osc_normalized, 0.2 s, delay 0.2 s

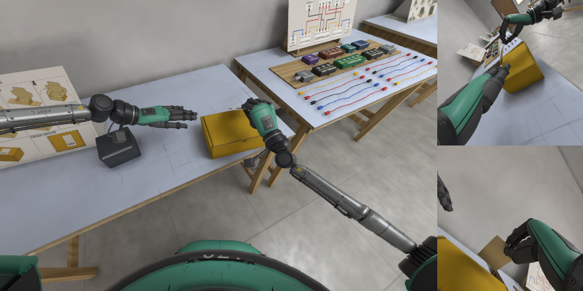R 556 -82 949, 87 30 -40, 32 27 91, 0, tips 16 42 124, 21 54 125, 5 50 124, -12 46 121, -28 50 109. L 492 178 885, 12 -23 -97, -46 85 -26, 30, tips 56 -104 74, 27 -144 97, 5 -153 102, -17 -141 102, -40 -123 85. Base. Head 1 48. Camera 115 2 1326, 60 2 -80, 2 -100 0

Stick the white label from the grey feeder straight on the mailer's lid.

[0.000, 0.001, -0.008, -0.011, -0.002, 0.025, 1.00, 0.000, 0.000, 0.000, 0.000, 0.000, 0.000, 0.000, 0.000, 0.000, 0.000, 0.000, 0.000, 0.000, 0.000, 0.000, 0.000, 0.000, 0.000, 0.000, 0.000, 0.000, 0.40, 0.000, 0.000, 0.000, 0.000, 0.000, 0.000, 0.000, 0.000, 0.000, 0.000, 0.000, 0.000, 0.000, 0.000, 0.000, 0.000, 0.000, 0.000, 0.000, 0.000]
